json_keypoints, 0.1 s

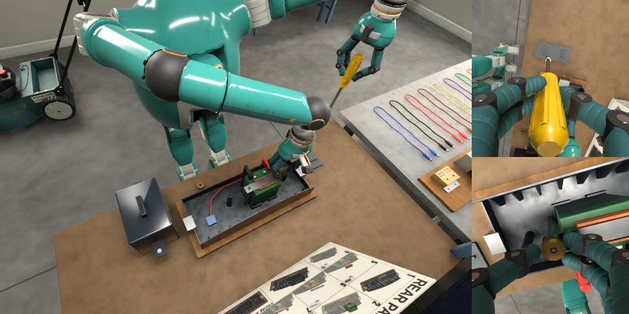R 478 99 151, 0 -3 -100, -21 -98 3, 21, tips 0 -18 144, 12 21 146, -12 19 146. L 391 318 364, 0 0 -100, 99 16 0, 13, tips 0 16 145, 12 -12 145, -12 -16 146. Base. Camera 704 -227 742, -46 31 -83, 47 88 6
{"right": {"points": [478.7, 102.7, 271.1, 482.6, 118.9, 150.5, 474.0, 78.8, 151.8], "thumb": [0.0, -18.3, 143.6], "index": [11.5, 20.5, 146.2], "middle": [-11.5, 19.3, 145.7]}, "left": {"points": [390.8, 317.9, 484.0, 406.9, 320.4, 363.9, 374.3, 315.0, 364.0], "thumb": [0.0, 15.9, 144.8], "index": [11.5, -11.9, 144.8], "middle": [-11.5, -16.4, 145.5]}, "base": [0.0, 0.0, 0.000]}

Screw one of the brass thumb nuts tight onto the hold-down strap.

{"right": {"points": [478.5, 102.7, 271.1, 481.9, 119.4, 150.5, 474.7, 78.3, 151.8], "thumb": [0.0, -18.5, 143.5], "index": [11.5, 20.3, 146.0], "middle": [-11.5, 19.5, 145.6]}, "left": {"points": [390.8, 317.9, 484.3, 400.4, 319.3, 364.2, 380.7, 316.0, 364.3], "thumb": [0.0, -5.0, 134.9], "index": [11.5, -1.8, 140.7], "middle": [-11.5, 3.6, 136.5]}, "base": [0.0, 0.2, 0.000]}
